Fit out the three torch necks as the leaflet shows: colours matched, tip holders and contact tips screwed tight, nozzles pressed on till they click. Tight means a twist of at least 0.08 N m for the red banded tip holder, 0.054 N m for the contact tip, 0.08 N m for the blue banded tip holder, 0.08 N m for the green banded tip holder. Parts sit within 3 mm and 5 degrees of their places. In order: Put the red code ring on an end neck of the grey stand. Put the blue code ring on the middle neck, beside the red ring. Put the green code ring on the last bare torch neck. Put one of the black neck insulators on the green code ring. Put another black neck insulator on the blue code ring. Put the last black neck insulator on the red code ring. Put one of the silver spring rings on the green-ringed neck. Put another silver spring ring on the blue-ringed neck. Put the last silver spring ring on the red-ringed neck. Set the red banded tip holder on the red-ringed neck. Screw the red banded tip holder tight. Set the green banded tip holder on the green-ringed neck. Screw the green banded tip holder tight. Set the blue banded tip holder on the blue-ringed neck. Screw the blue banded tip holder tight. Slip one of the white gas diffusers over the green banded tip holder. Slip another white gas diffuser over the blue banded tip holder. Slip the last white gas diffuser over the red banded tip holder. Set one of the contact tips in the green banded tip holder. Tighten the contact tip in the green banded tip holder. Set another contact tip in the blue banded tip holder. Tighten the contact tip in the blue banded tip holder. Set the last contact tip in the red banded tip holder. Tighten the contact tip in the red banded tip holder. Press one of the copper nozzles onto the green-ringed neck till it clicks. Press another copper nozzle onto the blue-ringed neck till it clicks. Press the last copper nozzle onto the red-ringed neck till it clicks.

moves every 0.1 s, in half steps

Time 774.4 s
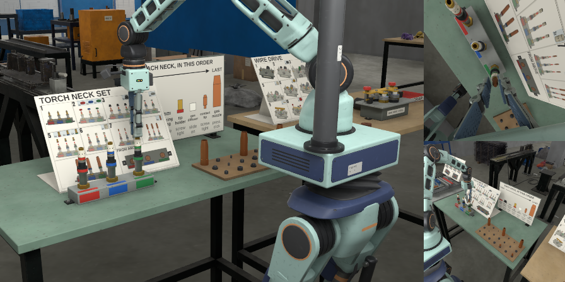C516 R448600637500600500457500590020e508487590

R500502500500456500500
R502500501500418500500
R502500501499402498500
R501500502499400498500
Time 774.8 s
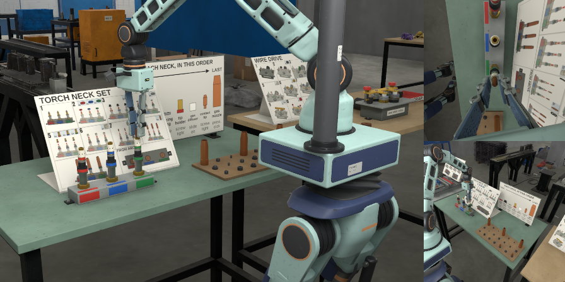C516 R448600637500600500414500551020e510486594

R498500501500398500500
R500500500500398500500
R502500499500396500500
R500500500500398500500
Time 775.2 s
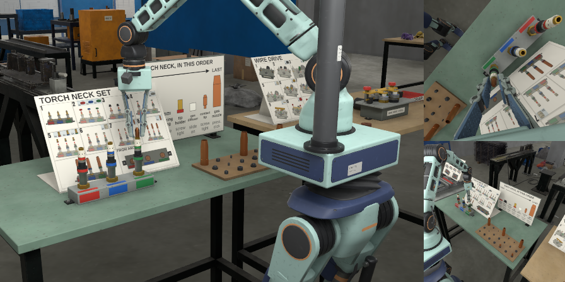C516 R448600637500600500403500476020e513485600

R501500502500400500500
R501500502500396500500
R501500502500398500500
R500500500500398500500
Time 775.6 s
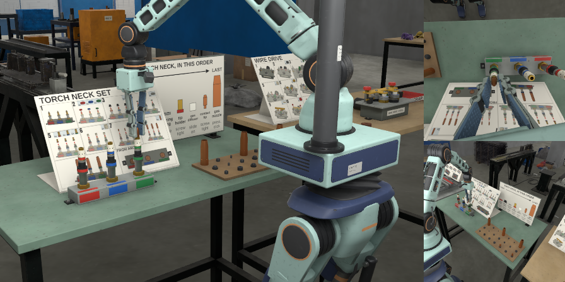C516 R448600637499600500447500415020e515484606

R500500500500398500500
R500500500499396498500
R500502500499398498500
R500502500500398500500
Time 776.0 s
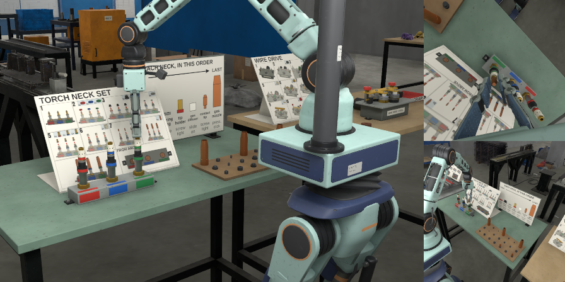C516 R447600637500600500521500402020e518485612

R502500501500398500500
R502500501500398500500
R500502500500396500500
R500502500500398500500
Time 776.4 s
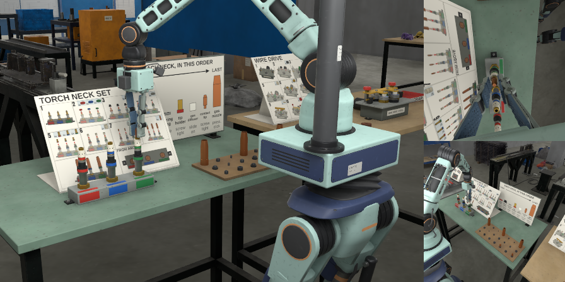C516 R448600637500600500583501445020e520486618

R500500500500398500500e508506521
R500500500500398500500
R500500500500398500500
R500500500500396500500
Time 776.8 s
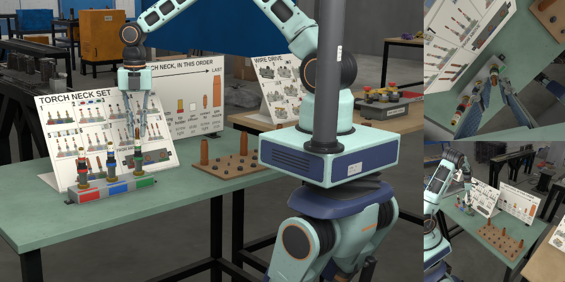C516 R448600637500600500598500519020e522487623

R502500501500398500500
R502500499500398500500
R500502500500398500500
R500502500500404500500
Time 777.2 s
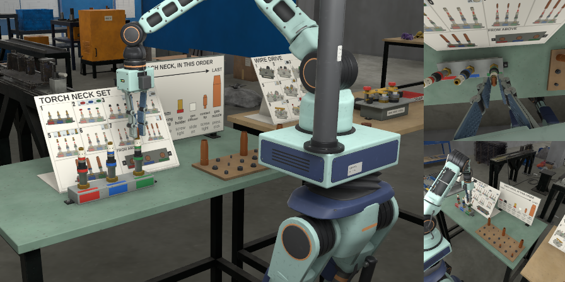C516 R448600637499600500558500582020e525490629

R501500502500440500500
hold
hold
R499500498500500500480
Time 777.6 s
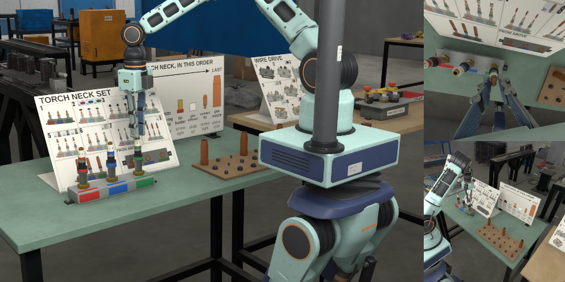C516 R448600637499600500543500591020e526491632

hold
hold
hold
hold
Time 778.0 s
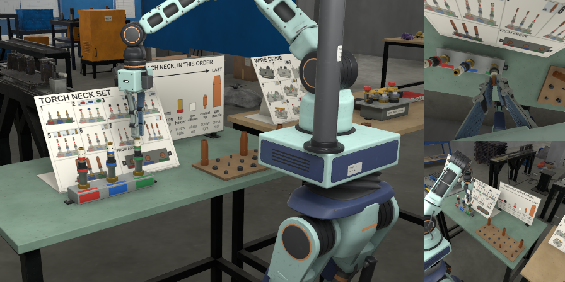C516 R448600637499600500542500591011e526491632

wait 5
R501498504
hold
hold
R501498504500546500500
R501498502500590500500
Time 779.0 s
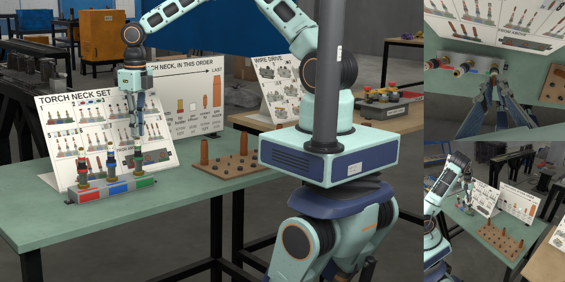C516 R448600637499600500553501585011e525490631

R501498502500608500500
R501498504502608499500
R501498504501606498500
R501498504500608500500
